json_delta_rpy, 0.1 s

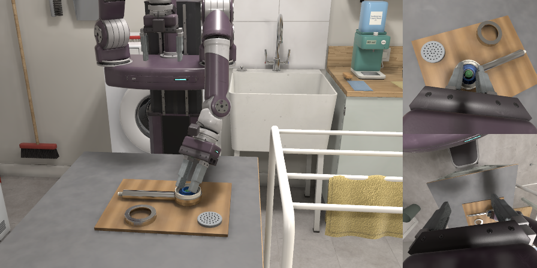R 284 40 336, 0 0 -100, 0 100 0, 94. L 575 150 56, 52 -31 -80, -49 -87 1, 31. Base. Camera 1508 302 574, -92 -11 -37, -11 99 -1

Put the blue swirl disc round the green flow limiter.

{"left": {"position": {"x": -0.4, "y": -0.6, "z": -0.2}, "grip": 0.49}}
